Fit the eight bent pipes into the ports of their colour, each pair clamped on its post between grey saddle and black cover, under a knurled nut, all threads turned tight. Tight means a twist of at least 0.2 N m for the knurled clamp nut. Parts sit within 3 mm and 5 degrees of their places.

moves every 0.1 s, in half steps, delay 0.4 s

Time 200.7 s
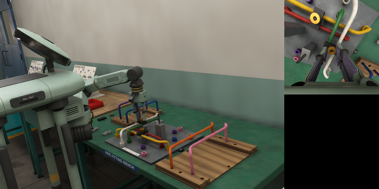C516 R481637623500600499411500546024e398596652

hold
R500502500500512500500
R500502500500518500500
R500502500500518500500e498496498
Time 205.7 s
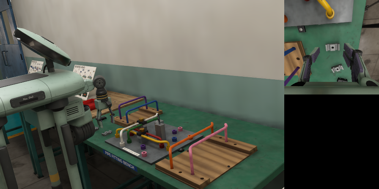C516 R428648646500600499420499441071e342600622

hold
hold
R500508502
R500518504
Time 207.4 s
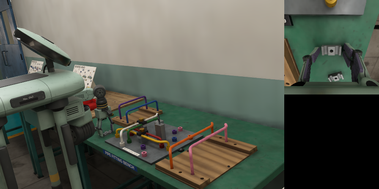C516 R426661647499600499422499437067e340606622

R500500500500500500490
R500500500500500500490
hold
hold
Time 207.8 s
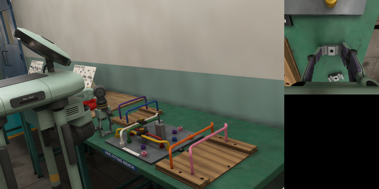C516 R426661647499600499422499437055e340606622

R500488500
R502472500
R518448495
R537432487
R560428475
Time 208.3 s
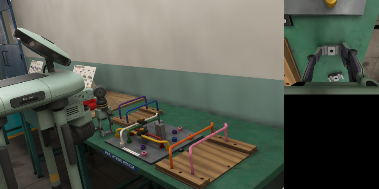C516 R426660647499600499422499437055e340606622

R578432468
R592438465
R597444463
R601450460e596470555
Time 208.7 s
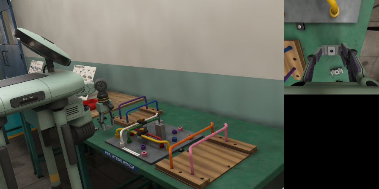C516 R431649646499600500422499437055e343600624

R599454462e600478551
R601456462e605474542
R599458462e609482540
R601460460e613484532
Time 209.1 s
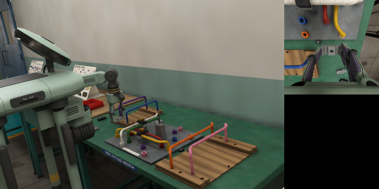C516 R452635637499600500422499437055e364587636

R603460460e618490527
R601464460e620494519
R603470458e617488507
R597484463e604486496
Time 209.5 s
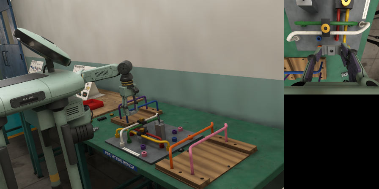C516 R471627631499600499422499437055e381584643

R588494465e598510501
R564514475e573526507
R541532485
R520534495
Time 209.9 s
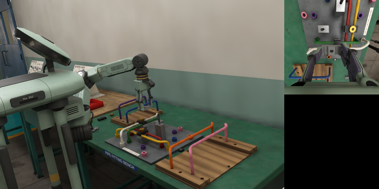C516 R495620622499600499422498437055e411580647

R506524498
R500514500
hold
hold
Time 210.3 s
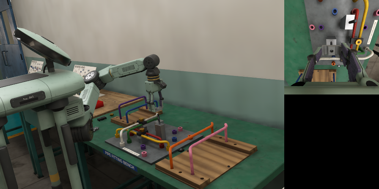C516 R505624618499600499422499437055e422584648

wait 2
R498502500
R498506498
R498510500
R500512500
R500512500
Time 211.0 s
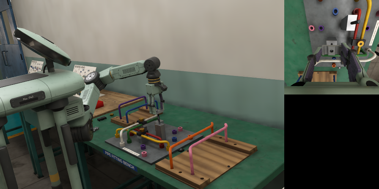C516 R505627618499600499422499437055e422585648

R500512498
R500512500
R500512500
R500512500
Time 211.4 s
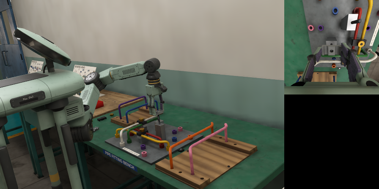C516 R504628618499600499422499437055e422586649

R500512500
R500512500
R500512500
R500512500
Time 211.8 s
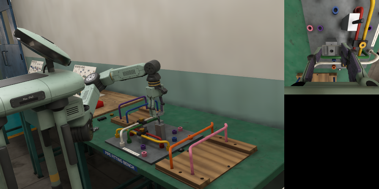C516 R504631618499600499422499437055e422587649

R500512500
R500512500
R500512500
R500512500
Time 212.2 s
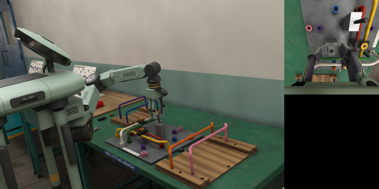C516 R504633618499600500422499437055e422588650

R500512500
R500512500
R500512500
R500510500
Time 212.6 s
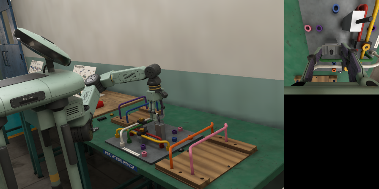C516 R504636618499600499422499437055e421589650

R500508500
hold
R500500500
hold
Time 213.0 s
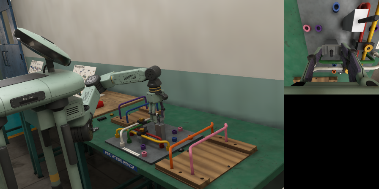C516 R504638618499600500422499437055e421590651

hold
hold
hold
hold
R500500500500500500510
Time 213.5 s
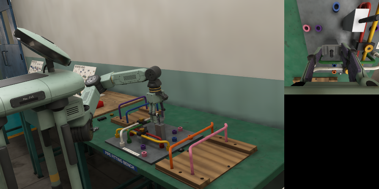C516 R504639618499600499422499437055e421590651

hold
hold
hold
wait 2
R500488500
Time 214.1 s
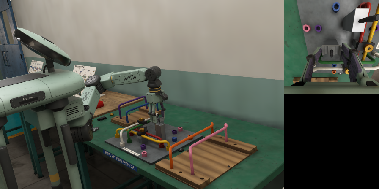C516 R504639618499600499422499437063e421590651

R500470500
R500446500
R500430502500498500461
R497428508500494500500
R491440519500488500500
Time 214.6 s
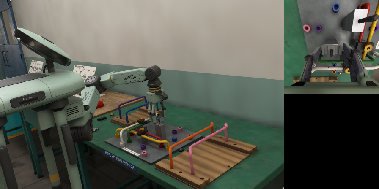C516 R504636618500600499422499437065e421589650

R482456533500476500500
R477468546500466500500
R474482554500462500500
R474488558500460500500
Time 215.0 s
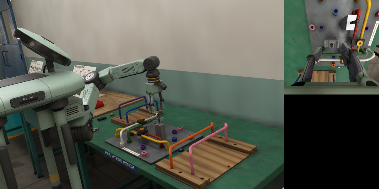C516 R504624619500600499424499435054e421585648

R474494558500460502500
R472498558500460502500
R472500558502460500500
R472502558502460500500
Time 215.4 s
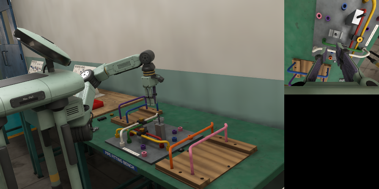C516 R498617630500600499444499417026e413581647

R472504558500460500500
R472506558500458500500
R472506560502458500500
R472506558502460500500e478510504
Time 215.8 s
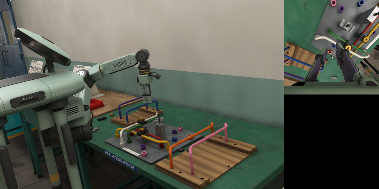C516 R493617642500600499471499404026e405580646

R472508558500460500500e483524511
R472510558500460500500e483518507
R472512558500460502500e482508501
R472512558502460502500
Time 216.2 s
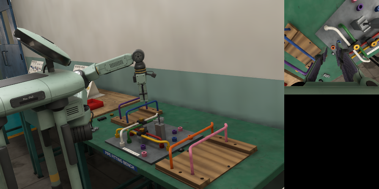C516 R487618653500600500496500400026e401580646

R472514558502460500500
R472518558502460500500
R474524554500460500500
R476530550500464500500
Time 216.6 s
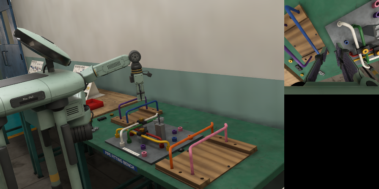C516 R481620664500600499525499403026e397583647

R481534544500468500500
R484536533502476500500
R492534521502486500500
R495524508
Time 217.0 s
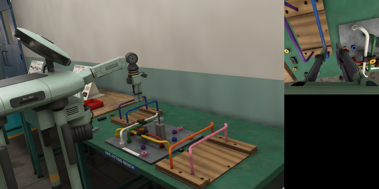C516 R475625677500600499554499416026e392584647

R498514502
R500504500500500500500
hold
hold
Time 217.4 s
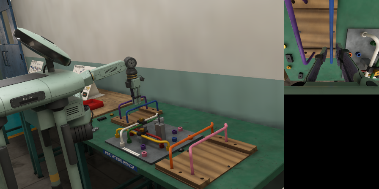C516 R473632682500600500563500422026e391587648

R500508500
R500516500
R502526500
R502530500
R502526500
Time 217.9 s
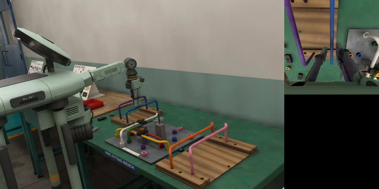C516 R473633682500600500563500422026e391587648

R500518500
hold
hold
R500500500
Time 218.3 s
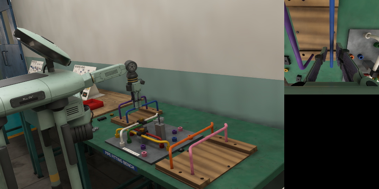C516 R473637682500600500563500422026e390589649

R500500500500500500474
hold
hold
hold
hold
